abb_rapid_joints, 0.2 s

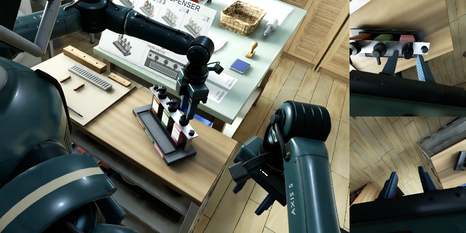R joints 102 76 -80 118 -76 108 -135, 359 -340 1075, 0 0 -100, 1 100 0, 46. L joints 96 5 -97 68 98 -85 -140, 521 -21 970, 2 -2 -100, -38 -93 1, 40. Torso joints 388. Base. Camera 5 -396 1536, 57 46 -69, 73 -66 16
T_ROB_R: MoveAbsJ [102.2,75.8,-79.8,117.7,-76.4,107.9,-135.2], vmax, fine, tool0;
T_ROB_R: g_MoveTo 45.8;
T_ROB_L: MoveAbsJ [96.5,5.3,-97.4,68.0,98.1,-84.6,-140.2], vmax, fine, tool0;
T_ROB_L: g_MoveTo 39.9;
Set_torso [388.0];
Set_base [0.0,0.0,0.0];

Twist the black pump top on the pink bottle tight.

T_ROB_R: MoveAbsJ [102.2,75.8,-79.9,117.7,-76.5,107.8,-135.2], vmax, fine, tool0;
T_ROB_L: MoveAbsJ [97.3,5.0,-99.0,68.0,99.1,-83.7,-109.2], vmax, fine, tool0;
